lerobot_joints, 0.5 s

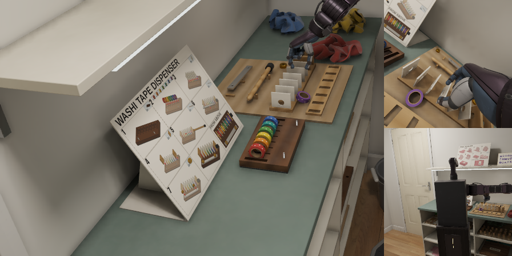R joints 79 76 -93 127 43 -63 81, 455 -265 109, 4 11 -99, 97 -26 1, 19, tips 13 17 104, 13 62 105, 5 36 62, -8 33 55, -18 33 50. Torso joints 661. Base. Camera 530 1129 785, 18 -83 -53, -98 -12 -14
{"j1.pos": 79.0, "j2.pos": 76.0, "j3.pos": -93.2, "j4.pos": 127.1, "j5.pos": 43.2, "j6.pos": -63.3, "j7.pos": 81.1, "grip.pos": 24, "thumb_x.pos": 12.8, "thumb_y.pos": 17.1, "thumb_z.pos": 104.5, "index_x.pos": 12.8, "index_y.pos": 61.6, "index_z.pos": 105.2, "middle_x.pos": 5.5, "middle_y.pos": 36.5, "middle_z.pos": 62.1, "ring_x.pos": -8.0, "ring_y.pos": 33.3, "ring_z.pos": 55.2, "little_x.pos": -17.5, "little_y.pos": 33.0, "little_z.pos": 49.8, "t1.pos": 661.3, "forward.pos": 0.0, "left.pos": 0.0, "turn_left.pos": 0.0}

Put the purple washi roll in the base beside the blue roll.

{"j1.pos": 75.7, "j2.pos": 75.1, "j3.pos": -96.0, "j4.pos": 133.0, "j5.pos": 25.0, "j6.pos": -63.1, "j7.pos": 70.8, "grip.pos": 49, "thumb_x.pos": 12.8, "thumb_y.pos": 3.3, "thumb_z.pos": 104.5, "index_x.pos": 12.8, "index_y.pos": 75.9, "index_z.pos": 105.1, "middle_x.pos": 5.5, "middle_y.pos": 36.5, "middle_z.pos": 62.2, "ring_x.pos": -8.1, "ring_y.pos": 33.3, "ring_z.pos": 55.3, "little_x.pos": -17.3, "little_y.pos": 33.0, "little_z.pos": 49.9, "t1.pos": 661.3, "forward.pos": 0.0, "left.pos": -0.1, "turn_left.pos": 0.0}
